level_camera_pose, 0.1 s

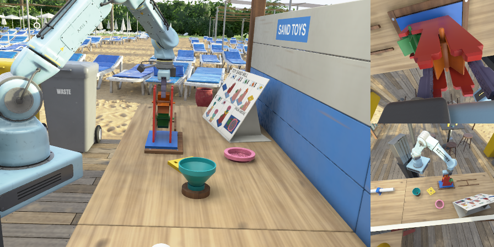R -71 230 1277, 1 100 0, 3 0 -100, 53. Base. Camera 439, 1 27 96, 100 -4 0
R482557569501600500503500400053 B500500500

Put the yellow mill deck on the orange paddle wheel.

R482553569501600500504500400053
